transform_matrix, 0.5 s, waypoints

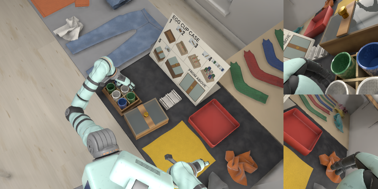R 405 9 198, 0 0 -100, 100 0 0, 81, tips 13 -10 103, 18 89 104, 3 90 105. L 304 527 69, 0 0 -100, -81 58 0, 54, tips 13 -5 105, 18 -72 105, 4 -71 105. Base. Camera 150 -54 1228, 17 40 -90, 92 -40 0
right matrix: 0.000 1.000 -0.003 0.405 1.000 0.000 -0.002 0.009 -0.002 -0.003 -1.000 0.198; gripper: 0.081; thumb: 0.013 -0.010 0.103; index: 0.018 0.089 0.104; middle: 0.003 0.090 0.105
left matrix: -0.581 -0.814 0.002 0.304 -0.814 0.581 -0.004 0.527 0.002 -0.004 -1.000 0.069; gripper: 0.054; thumb: 0.013 -0.005 0.105; index: 0.018 -0.072 0.105; middle: 0.004 -0.071 0.105
base: 0.000 0.000 0.000

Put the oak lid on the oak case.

right matrix: 0.000 1.000 -0.002 0.405 1.000 0.000 -0.001 0.009 -0.001 -0.002 -1.000 0.198
left matrix: -0.581 -0.814 0.002 0.304 -0.814 0.581 -0.004 0.527 0.002 -0.004 -1.000 0.081; thumb: 0.012 -0.005 0.105; index: 0.018 -0.073 0.105; middle: 0.004 -0.072 0.105
